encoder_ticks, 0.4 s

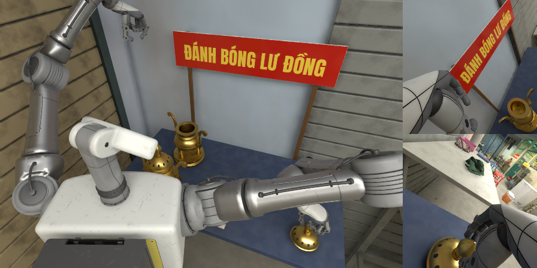R joints 49 123 -89 128 -112 77 -30, 198 -600 101, 0 0 -100, -53 -85 0, 36, tips 14 25 134, 25 77 136, 7 77 135, -11 43 71. L joints 118 39 -53 54 103 -94 0, 689 58 646, 0 0 -100, -62 79 1, 15, tips 16 -28 122, 18 -73 123, 7 -47 80, -11 -43 71. Torso joints 699. Base. Camera -305 -232 944, 78 4 -62, 2 -100 -3
2605,3447,1030,3510,771,2920,1703,36,14,25,134,25,77,136,7,77,135,-11,43,71,3389,2496,1443,2665,3225,983,2049,15,16,-28,122,18,-73,123,7,-47,80,-11,-43,71,699,0,0,2048

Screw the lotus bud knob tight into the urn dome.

2595,3480,1019,3564,656,2850,1606,24,16,31,134,25,73,135,7,71,135,-11,44,71,3389,2494,1442,2662,3224,984,2047,15,16,-29,122,17,-72,123,7,-47,80,-11,-43,71,699,0,0,2048
